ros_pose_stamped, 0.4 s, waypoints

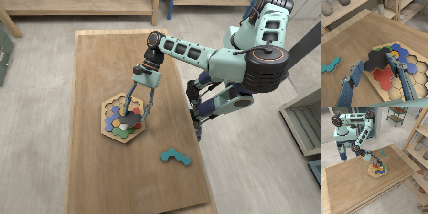R 470 362 107, 19 75 -64, 97 -25 -1, 65. Base. Camera 409 640 719, -5 -47 -88, -99 -11 12
pose: {position: {x: 0.4698, y: 0.3621, z: 0.1068}, orientation: {x: -0.717, y: -0.552, z: -0.334, w: 0.263}}
gripper: {position: 0.0650}
base: {forward: 0.0000, left: 0.0000, turn_left: 0.000}

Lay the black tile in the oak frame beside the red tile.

pose: {position: {x: 0.4934, y: 0.2863, z: 0.0977}, orientation: {x: -0.722, y: -0.546, z: -0.337, w: 0.260}}
gripper: {position: 0.0553}
base: {forward: -0.0001, left: 0.0002, turn_left: 0.000}
